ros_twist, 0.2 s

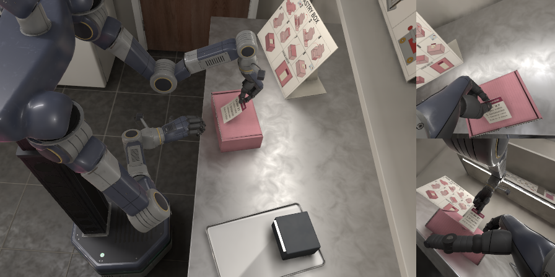R 398 52 103, 71 21 -67, 64 19 74, 70, tips 105 -8 78, 21 80 125, 4 73 120, -12 69 113, -24 59 98. L 573 137 157, -44 -22 -87, -84 -24 49, 0, tips 16 -43 124, 17 -53 126, 6 -45 63, -10 -43 56, -22 -42 51. Base. Camera 373 -672 1130, 5 55 -83, 100 -6 2

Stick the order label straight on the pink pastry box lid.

right_twist: {linear: {x: 0.000, y: 0.000, z: 0.000}, angular: {x: 0.00, y: 0.00, z: 0.00}}
right_gripper: {position: 0.067}
right_thumb: {thumb_x: 0.014, thumb_y: 0.007, thumb_z: -0.025}
right_index: {index_x: 0.000, index_y: 0.000, index_z: 0.000}
right_middle: {middle_x: 0.000, middle_y: 0.016, middle_z: 0.009}
right_ring: {ring_x: 0.000, ring_y: 0.016, ring_z: 0.009}
right_little: {little_x: 0.000, little_y: 0.011, little_z: 0.010}
left_twist: {linear: {x: 0.045, y: 0.002, z: -0.051}, angular: {x: -0.02, y: 0.11, z: 0.00}}
left_gripper: {position: 0.000}
left_thumb: {thumb_x: 0.000, thumb_y: 0.000, thumb_z: 0.000}
left_index: {index_x: 0.000, index_y: 0.000, index_z: 0.000}
left_middle: {middle_x: 0.000, middle_y: 0.000, middle_z: 0.000}
left_ring: {ring_x: 0.000, ring_y: 0.000, ring_z: 0.000}
left_little: {little_x: 0.000, little_y: 0.000, little_z: 0.000}
cmd_vel: {linear: {x: 0.000, y: 0.000}, angular: {z: 0.00}}
